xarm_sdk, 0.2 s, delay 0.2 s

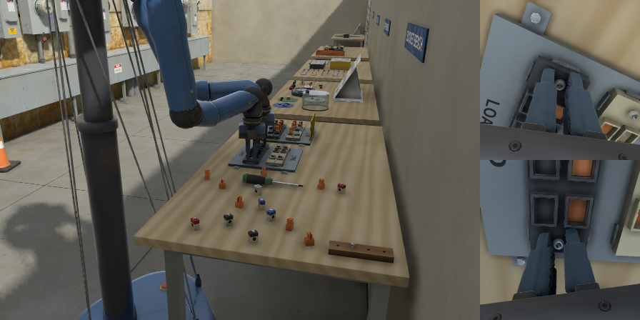R 410 -28 39, 0 0 -100, 94 -35 0, 14. L 517 127 37, 0 0 -100, 94 -35 0, 14. Base. Camera -138 -1402 564, 32 88 -34, 94 -34 0
right.set_servo_cartesian([410.2, -28.4, 38.5, -179.8, -0.2, 69.3])
right.set_gripper_position(131)
left.set_servo_cartesian([517.0, 126.5, 37.4, -179.8, -0.1, 69.8])
left.set_gripper_position(123)
base.move(0.0, 0.0, 0.0)

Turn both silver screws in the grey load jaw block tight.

right.set_servo_cartesian([410.5, -27.5, 46.7, -179.8, -0.2, 71.3])
left.set_servo_cartesian([517.2, 126.4, 45.4, -179.8, -0.1, 71.8])
base.move(0.0, -0.2, 0.0)
